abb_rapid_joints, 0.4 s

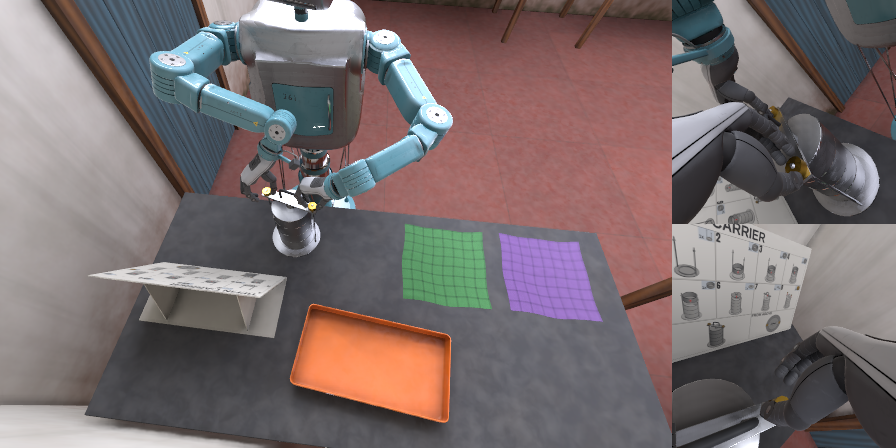R joints 111 10 -107 96 84 -100 148, 476 -67 239, 1 11 -99, 44 -90 -9, 34, tips 15 21 124, 21 71 125, 4 71 125. L joints 87 32 -78 79 118 -73 -64, 493 79 240, -1 -10 -99, 27 96 -10, 20, tips 14 -30 124, 21 -66 126, 4 -64 126. Torso joints 339. Base. Camera 988 185 965, -51 -4 -86, -10 99 2
T_ROB_R: MoveAbsJ [110.7,9.9,-106.7,96.1,83.9,-100.2,148.5], vmax, fine, tool0;
T_ROB_R: g_MoveTo 34.3;
T_ROB_R: Set_thumb [15.2,21.4,124.4];
T_ROB_R: Set_index [21.4,70.6,125.3];
T_ROB_R: Set_middle [4.3,70.7,125.4];
T_ROB_L: MoveAbsJ [86.7,31.9,-78.1,79.3,118.3,-73.4,-63.7], vmax, fine, tool0;
T_ROB_L: g_MoveTo 20.3;
T_ROB_L: Set_thumb [13.9,-29.7,123.7];
T_ROB_L: Set_index [21.4,-65.9,125.8];
T_ROB_L: Set_middle [4.3,-64.1,125.6];
Set_torso [339.2];
Set_base [0.0,0.0,0.0];

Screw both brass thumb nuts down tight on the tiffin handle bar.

T_ROB_R: MoveAbsJ [114.1,17.3,-107.0,110.4,72.8,-91.5,131.0], vmax, fine, tool0;
T_ROB_R: g_MoveTo 33.6;
T_ROB_R: Set_thumb [15.2,22.5,124.4];
T_ROB_R: Set_index [21.3,70.9,125.2];
T_ROB_L: MoveAbsJ [92.8,41.1,-85.9,97.1,105.4,-53.3,-22.4], vmax, fine, tool0;
T_ROB_L: g_MoveTo 33.7;
T_ROB_L: Set_thumb [14.4,-23.2,123.9];
T_ROB_L: Set_index [21.4,-71.9,125.6];
T_ROB_L: Set_middle [4.3,-71.4,125.4];
Set_base [0.1,-0.1,0.0];
